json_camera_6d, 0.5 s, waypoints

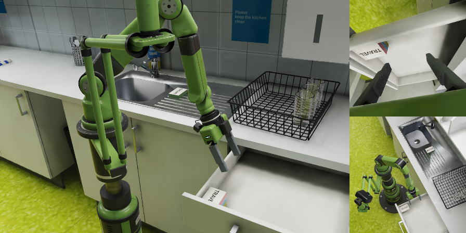R 177 139 988, 43 88 17, 53 -41 75, 90. Camera 1408, -6 -89 -45
{"arm": {"position": [0.177, 0.139, 0.988], "rotation": [-0.730, 0.230, 0.643, 0.528, -0.406, 0.746], "gripper": 0.090}}

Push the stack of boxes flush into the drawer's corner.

{"arm": {"position": [0.177, 0.137, 0.987], "rotation": [-0.731, 0.230, 0.643, 0.529, -0.405, 0.746], "gripper": 0.090}}
